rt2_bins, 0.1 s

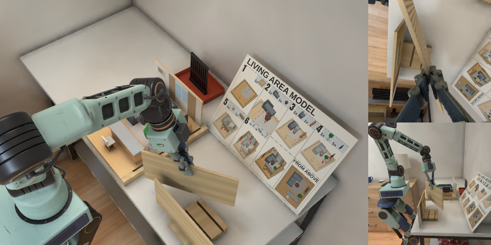R 354 -216 197, 16 -33 -93, 90 43 0, 5. Base. Camera -66 -618 1143, 43 43 -79, 72 -70 1

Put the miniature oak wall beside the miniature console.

0 133 140 128 127 128 150 255 128 128 128
